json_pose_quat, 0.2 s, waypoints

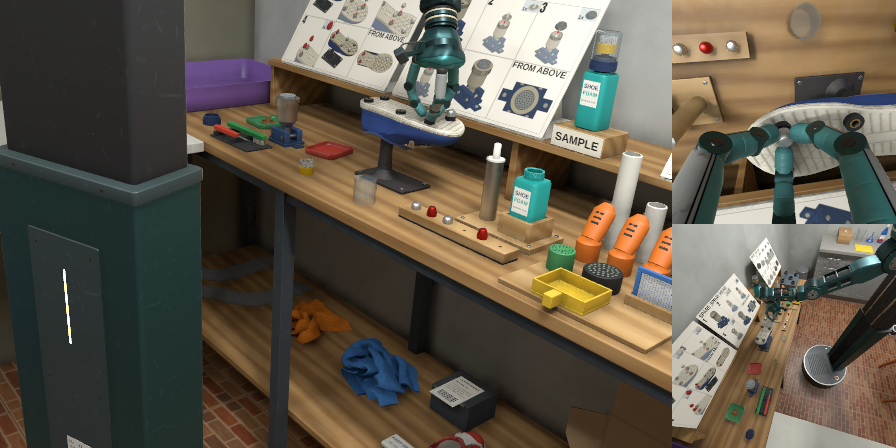R 594 -124 183, 12 7 -99, 81 57 14, 13, tips 0 -14 152, 14 8 152, -13 7 151. Base. Camera -696 -640 504, 81 44 -38, 50 -86 6
{"arm": {"position": [0.594, -0.124, 0.183], "rotation": [0.038, 0.457, 0.886, 0.061], "gripper": 0.013, "thumb": [0.000, -0.014, 0.152], "index": [0.014, 0.008, 0.152], "middle": [-0.013, 0.007, 0.151]}, "base": [0.000, 0.000, 0.000]}

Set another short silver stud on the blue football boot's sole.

{"arm": {"position": [0.595, -0.123, 0.181], "rotation": [0.055, 0.667, 0.740, 0.060], "gripper": 0.000, "thumb": [0.000, -0.010, 0.150], "index": [0.009, 0.005, 0.150], "middle": [-0.008, 0.002, 0.149]}}
